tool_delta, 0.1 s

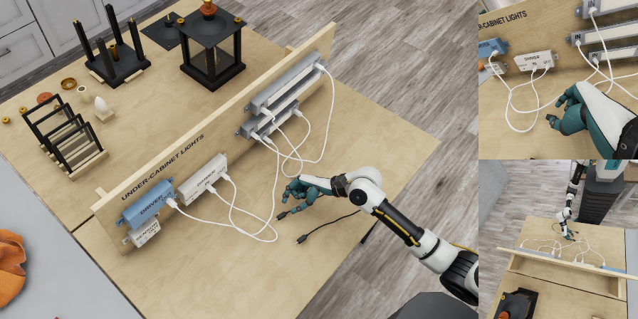R 141 1008 541, -61 67 -42, -56 0 83, 13, tips 15 27 125, 15 67 125, 6 43 74, -10 40 66, -22 39 59. Base. Camera 1058, 0 82 57, 100 0 0

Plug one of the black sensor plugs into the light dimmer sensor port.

R499501503500499500501t500500500i500500500m500500500r500500500l500500500 B500500500
